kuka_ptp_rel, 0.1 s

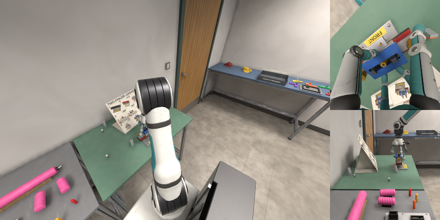R joints 35 20 111 0 48 -29, 463 -280 109, 1 0 -100, 99 -11 1, 59, tips 0 -39 146, 95 -31 143, 22 29 146, -22 29 146, -89 -29 145. Torso joints 673. Base. Camera -7 116 771, 47 -62 -63, -80 -60 0

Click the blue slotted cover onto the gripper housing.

PTP_REL {A1 -0.01, A2 0.16, A3 0.03, A4 0.00, A5 -0.18, A6 0.01}
GRIP(44.3)
